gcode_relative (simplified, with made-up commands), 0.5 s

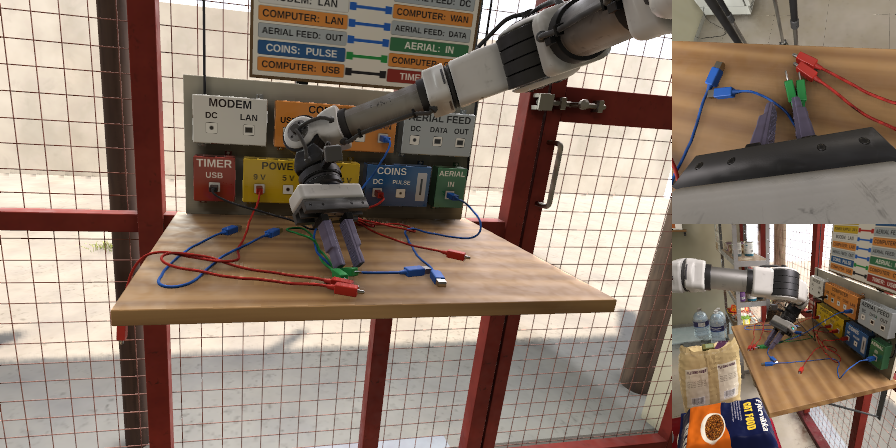R 643 -91 19, -67 20 -71, 28 96 2, 23. Base. Camera 254 361 231, 65 -71 -26, -72 -69 7

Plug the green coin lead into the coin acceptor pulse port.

G91 G1 X-4.1 Y-2.0 Z24.3 A0.0 B0.0 C0.0 S22.7
M100 (base) -0.3 0.1 0.0
